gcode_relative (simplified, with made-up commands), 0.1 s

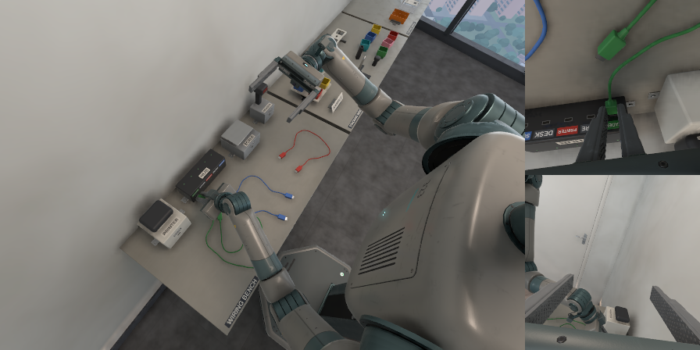R 500 -230 443, 10 99 -10, 98 -7 19, 128. L 639 12 50, 71 0 -71, 0 100 -1, 17. Base. Camera 265 214 935, 23 -42 -88, -83 -55 4

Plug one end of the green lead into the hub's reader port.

T2 G91 G1 X4.3 Y0.5 Z-0.2 A-0.1 B-0.4 C0.0 S0.4
